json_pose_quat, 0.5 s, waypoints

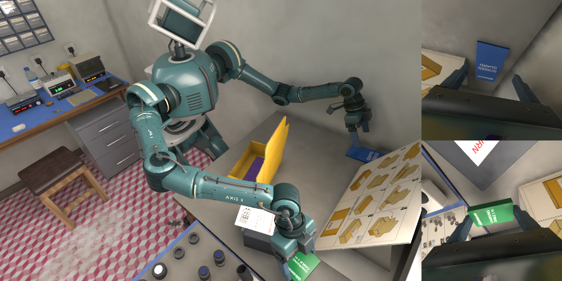R 662 -276 79, 30 -6 -95, 20 98 0, 89. L 646 300 79, 41 -1 -91, 2 100 0, 97. Base. Camera 712 -563 729, -55 52 -65, 75 65 -12
{"right": {"position": [0.662, -0.276, 0.079], "rotation": [0.156, 0.097, 0.983, -0.017], "gripper": 0.089}, "left": {"position": [0.646, 0.300, 0.079], "rotation": [0.210, 0.009, 0.978, -0.002], "gripper": 0.097}, "base": [0.000, 0.000, 0.000]}

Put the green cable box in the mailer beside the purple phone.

{"right": {"position": [0.589, -0.290, 0.169], "rotation": [0.151, 0.055, 0.987, -0.010], "gripper": 0.087}, "left": {"position": [0.647, 0.299, 0.079], "rotation": [0.207, 0.012, 0.978, -0.004]}}
